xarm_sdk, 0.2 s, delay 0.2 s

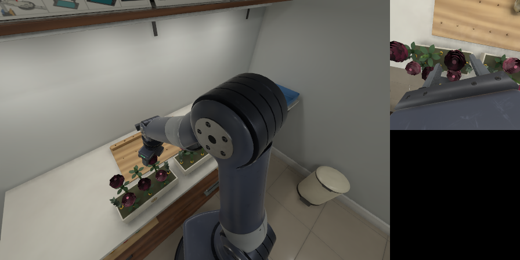R 396 299 227, 16 26 -95, 85 -52 1, 70. Base. Camera 20 145 774, 69 -8 -72, -11 -99 0
arm.set_servo_cartesian([396.3, 299.4, 227.3, 179.5, -17.7, 58.9])
arm.set_gripper_position(540)
base.move(0.0, 0.0, 0.0)

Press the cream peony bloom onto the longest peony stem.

arm.set_servo_cartesian([449.1, 287.4, 258.7, 179.6, -17.7, 50.8])
base.move(0.1, -0.1, 0.0)
